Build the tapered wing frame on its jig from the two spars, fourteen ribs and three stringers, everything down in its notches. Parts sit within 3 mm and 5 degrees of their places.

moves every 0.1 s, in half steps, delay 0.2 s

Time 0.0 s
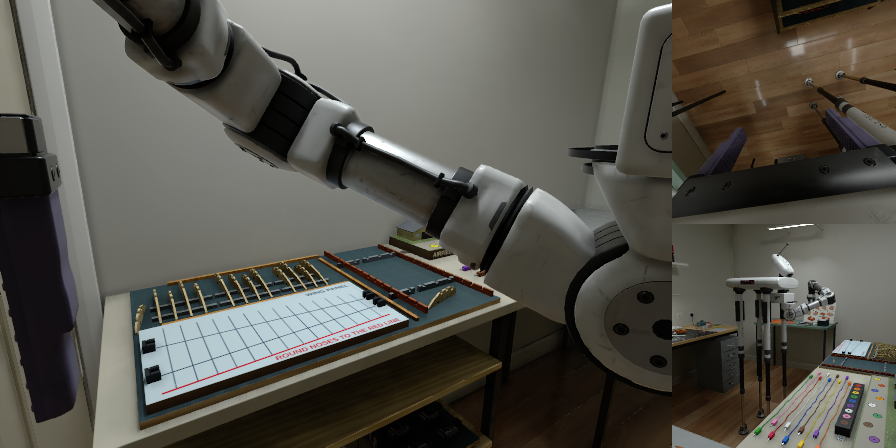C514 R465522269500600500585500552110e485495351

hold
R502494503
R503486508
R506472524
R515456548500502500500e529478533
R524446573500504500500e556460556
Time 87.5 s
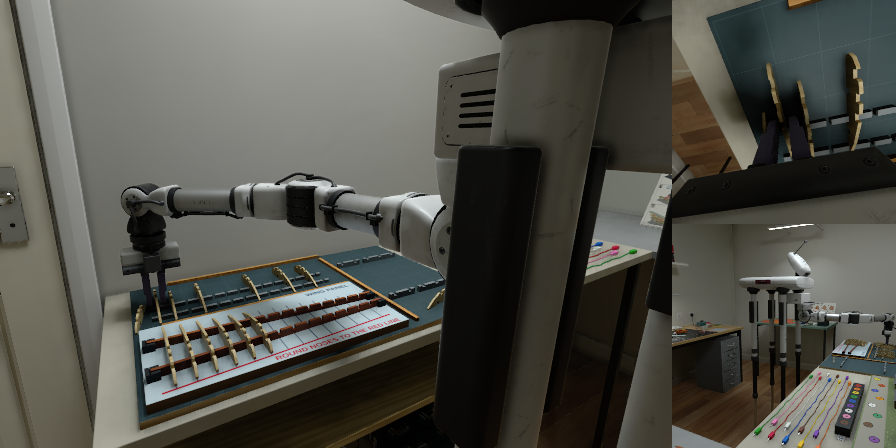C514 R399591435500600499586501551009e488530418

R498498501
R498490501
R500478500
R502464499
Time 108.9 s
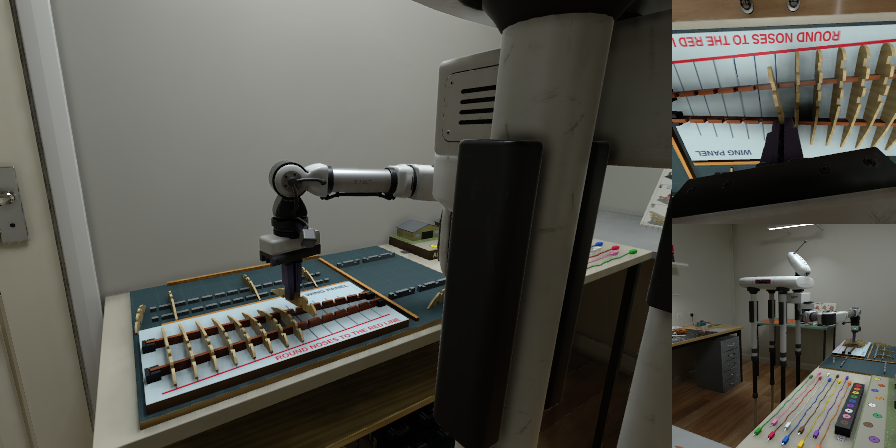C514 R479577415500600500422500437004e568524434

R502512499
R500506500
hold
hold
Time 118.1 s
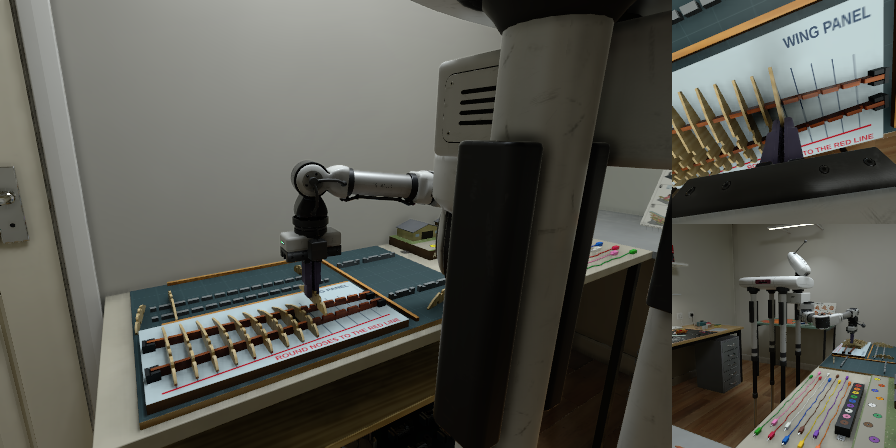C514 R488578418499600500589500546004e577530431

hold
hold
hold
R498502501
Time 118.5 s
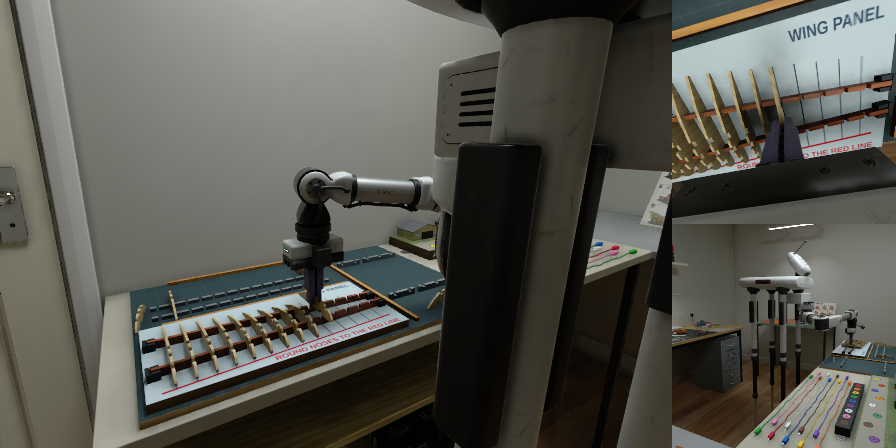C514 R489580417499600500586500552004e578531431

R498506501
R500510500
R501510502
R501510502
R500512500
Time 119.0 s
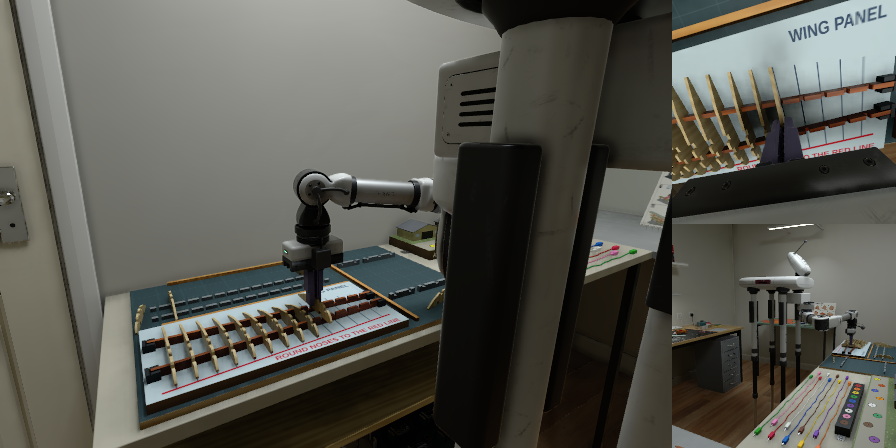C514 R488582417499600500586500551004e578532431

R499512498
R500512500
R500512500
R500514500
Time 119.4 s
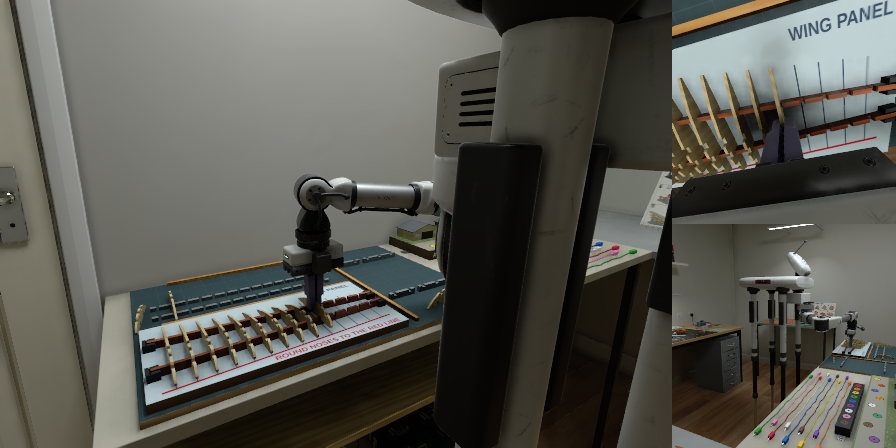C514 R489584417499600500586500551004e578533431

R500514500
R500514500
R500516500
R500518500499500498500
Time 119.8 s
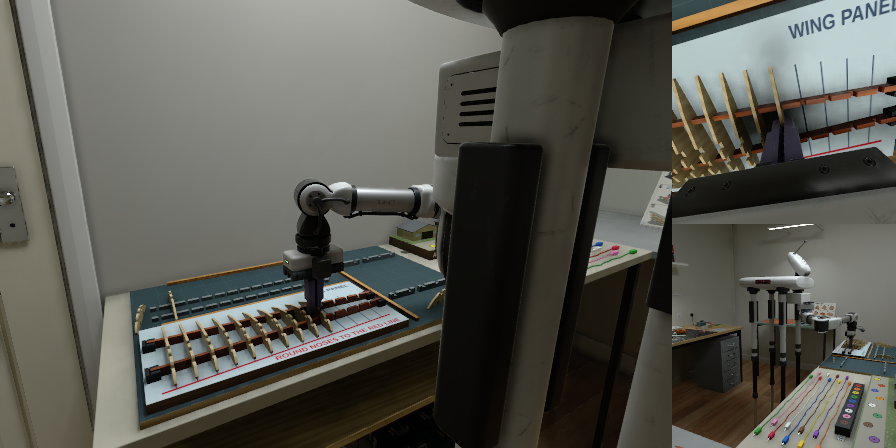C514 R489586417499600500586500551004e578534431

hold
R500518500
hold
hold
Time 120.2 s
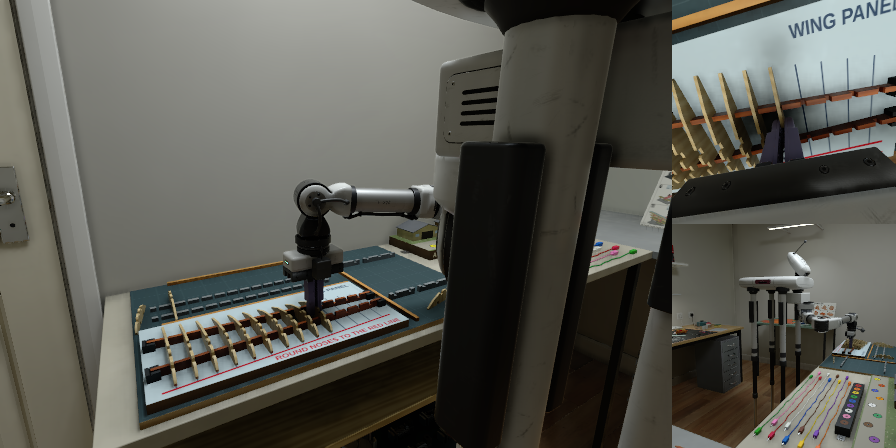C514 R489586417500600500586500551004e578534431

R500510500
R500504500500500500512
hold
hold
hold
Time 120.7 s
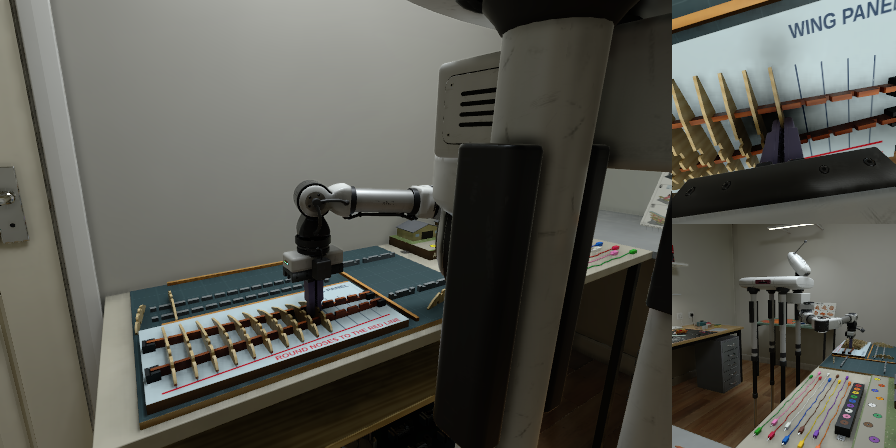C514 R489587417500600500586500551004e578534431

R500498500
R500490500
R500482500
R499472503
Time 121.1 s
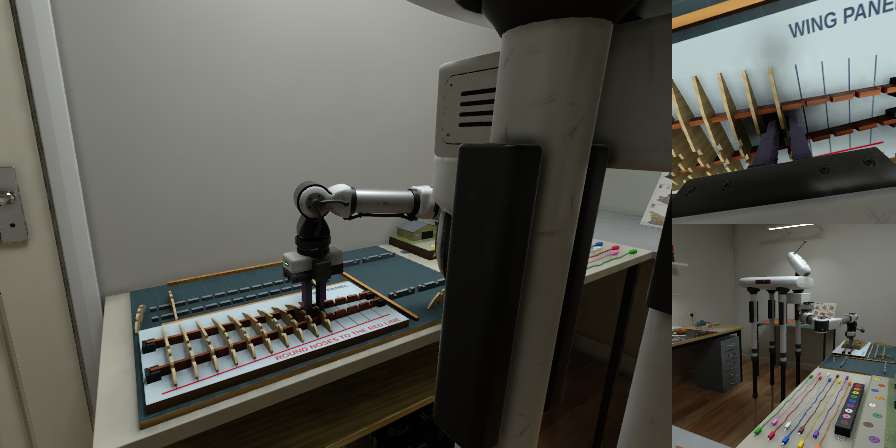C514 R489587417500600500586500551016e578534431

R498468508
R496476527
R491488549
R487498575e488504503
